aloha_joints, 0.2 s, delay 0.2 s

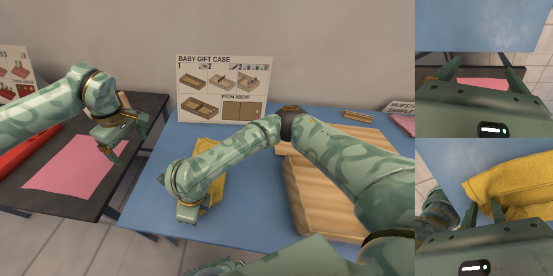R joints 82 19 -98 124 102 -108 82, 314 -30 15, -1 0 -100, 86 -51 -1, 31. L joints 92 28 -78 97 -139 121 76, 513 114 133, 0 0 -100, -78 63 -1, 101. Torso joints 263. Base. Head -18 48. Camera 173 -24 496, 64 -21 -74, -31 -95 0
[1.605, 0.497, -1.363, 1.686, -2.424, 2.121, 1.325, 0.92, 1.429, 0.323, -1.705, 2.171, 1.784, -1.881, 1.435, 0.28, 0.263, 0.000, 0.000, 0.000, -0.313, 0.837]

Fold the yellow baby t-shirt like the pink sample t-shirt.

[1.605, 0.498, -1.363, 1.686, -2.424, 2.121, 1.325, 0.92, 1.431, 0.306, -1.715, 2.180, 1.782, -1.882, 1.462, 0.36, 0.263, 0.000, 0.000, 0.000, -0.313, 0.837]
